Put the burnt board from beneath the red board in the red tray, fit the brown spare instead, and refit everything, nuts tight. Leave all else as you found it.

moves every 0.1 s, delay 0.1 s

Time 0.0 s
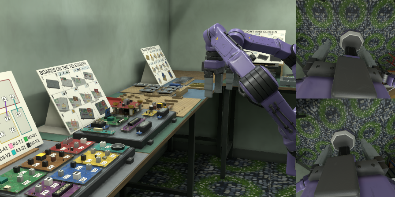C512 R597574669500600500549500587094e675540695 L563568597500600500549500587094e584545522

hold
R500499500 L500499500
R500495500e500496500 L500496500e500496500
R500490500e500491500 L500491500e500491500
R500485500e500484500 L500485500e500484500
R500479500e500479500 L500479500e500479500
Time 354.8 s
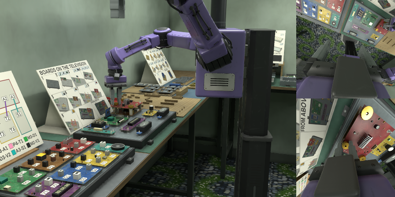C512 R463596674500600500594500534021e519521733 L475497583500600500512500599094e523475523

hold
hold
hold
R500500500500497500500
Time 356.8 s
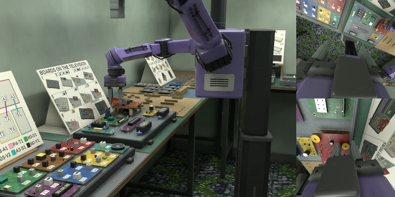C512 R463596674501600500400501499033e520534735 L475497583500600500512500599094e523475523

R500500501500418501500e503514500
R500500500500418500500e502516498
R500500500500417500500
R500500500500417500500e501514497
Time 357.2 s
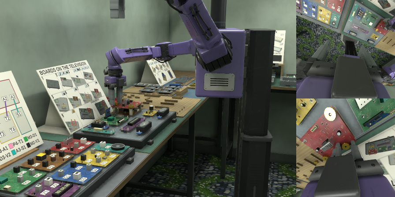C512 R463596674500600500438500422033e521539735 L475498583500600500512500599094e523475523

R500500500500417500500
R500500500500417500500e502513498
R500500500500417500500e502515497
R500500500500419500500
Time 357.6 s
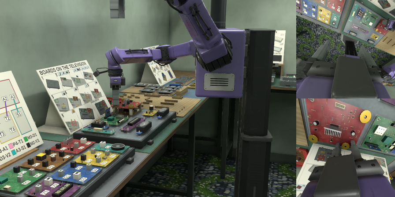C512 R463596674500600500523500403033e522543734 L475498583500600500512500599094e523475523

R500500500500427500500e503515497
R500500500500438500500
R500500500500458500500
R500500500500477500467
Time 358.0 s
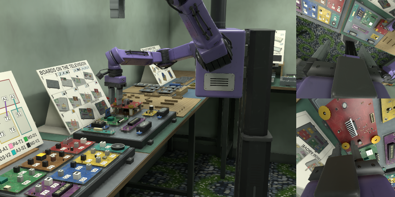C512 R463596674500600500585500447033e522547733 L475497583500600500512500599094e523475523

hold
hold
hold
R500500500500503500500
R500500500500516500500
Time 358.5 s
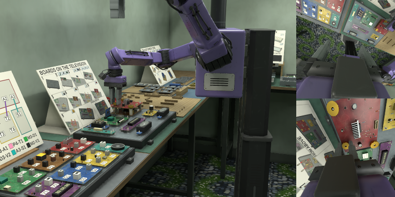C512 R463596674500600500591500458021e522548733 L475498583500600500512500599094e523475523

R500500500500532500500e500496502
R500500500500552500500
R501500500500567500500e499490503
R501500500500576500500
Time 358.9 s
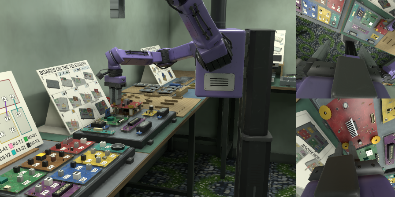C512 R463596674500600500577500436021e522547733 L475498583500600500512500599094e523475523

R501500500500580500500e499488503
R501500499500581500500
R501500499500581500500e498488502
R501500499500581500500
